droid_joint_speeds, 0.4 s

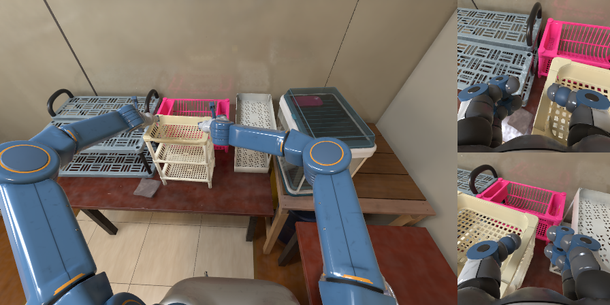R joints 7 78 53 76 42 -43 -11, 713 101 383, 83 27 -49, 31 -95 0, 33, tips 0 -29 116, 16 27 118, -15 27 117. L joints 41 56 44 76 69 -35 -22, 713 395 379, 73 24 -64, 31 -95 0, 33, tips 0 29 108, 15 -27 109, -15 -27 109. Torso joints 193. Camera 60 4 917, 67 3 -74, 5 -100 0

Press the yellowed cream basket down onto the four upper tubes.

[0.13, -0.11, 0.02, 0.61, -0.24, -0.34, 0.38, 0.71, 0.000, 0.000, 0.000, 0.000, 0.000, 0.000, 0.000, 0.000, 0.000, 0.33, -0.27, 0.07, 0.65, -0.42, -0.01, 0.54, 0.71, 0.000, 0.000, 0.000, 0.000, 0.000, 0.000, 0.000, 0.000, 0.000, 0.000]
